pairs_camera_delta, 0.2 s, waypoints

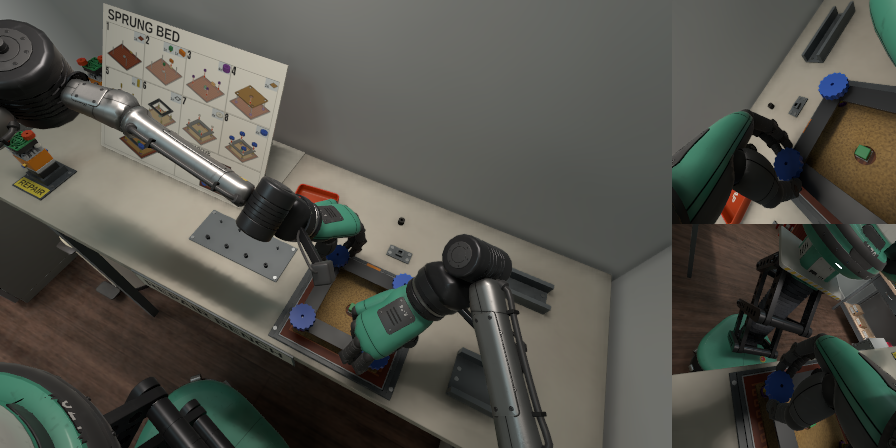R 61 194 530, -5 55 83, -92 30 -26, 36, tips 16 22 124, 23 72 125, 6 73 125, -10 40 64, -22 40 58. L 5 53 624, -3 55 83, -83 45 -32, 36, tips 15 -19 124, 23 -70 125, 6 -70 126, -10 -41 65, -21 -39 59. Base. Camera 603, 4 -56 -83

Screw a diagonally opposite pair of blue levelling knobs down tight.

R: position x=+0 y=+0 z=+0 rotation rx=-0.1 ry=+0.9 rz=+1.3 grip=-16 thumb thumb_x=+1 thumb_y=+13 thumb_z=-3 index index_x=-1 index_y=-7 index_z=-1 middle middle_x=+0 middle_y=-8 middle_z=-2 ring ring_x=+0 ring_y=+0 ring_z=-3 little little_x=+1 little_y=+0 little_z=-1 | L: position x=+0 y=+0 z=+0 rotation rx=-0.1 ry=+1.0 rz=+1.5 grip=-16 thumb thumb_x=+1 thumb_y=-15 thumb_z=-3 index index_x=-1 index_y=+7 index_z=-2 middle middle_x=+0 middle_y=+8 middle_z=-3 ring ring_x=+0 ring_y=+0 ring_z=-3 little little_x=+1 little_y=-1 little_z=-2 | base forward=+0 left=+0 turn_left=+0.0
